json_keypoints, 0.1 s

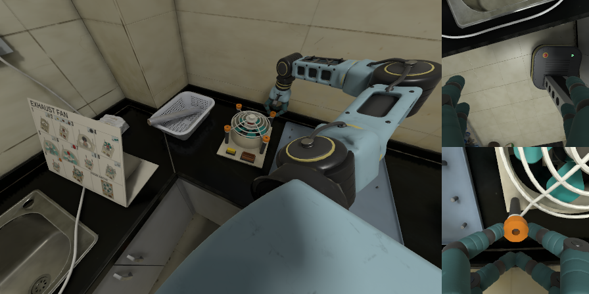R 301 -664 114, 4 -14 -99, 97 23 0, 19, tips 19 -17 130, 19 18 131, -19 5 126, -19 -5 126. L 230 391 296, 0 0 -100, 0 -100 0, 112, tips 19 66 131, 19 -66 131, -19 -66 131, -19 66 131. Base. Head -48 51. Camera 101 -57 565, 42 -46 -78, -74 -67 0
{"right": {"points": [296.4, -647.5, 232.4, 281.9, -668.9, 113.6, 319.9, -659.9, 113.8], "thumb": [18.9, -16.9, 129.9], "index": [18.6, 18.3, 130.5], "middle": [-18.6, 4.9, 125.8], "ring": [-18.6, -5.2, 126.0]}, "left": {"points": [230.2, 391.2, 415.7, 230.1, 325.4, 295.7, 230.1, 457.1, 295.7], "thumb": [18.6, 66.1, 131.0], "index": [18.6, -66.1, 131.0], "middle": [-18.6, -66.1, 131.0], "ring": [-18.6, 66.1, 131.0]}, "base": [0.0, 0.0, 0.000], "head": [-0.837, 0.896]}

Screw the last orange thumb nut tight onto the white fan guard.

{"right": {"points": [296.6, -647.6, 233.0, 279.9, -660.2, 114.2, 302.7, -668.2, 114.3], "thumb": [18.8, 7.0, 118.8], "index": [18.6, -18.2, 109.5], "middle": [-18.6, -15.8, 112.6], "ring": [-18.6, 15.7, 112.7]}, "left": {"points": [230.4, 391.2, 415.7, 230.3, 325.4, 295.7, 230.2, 457.1, 295.7]}, "base": [0.0, -0.1, 0.000]}
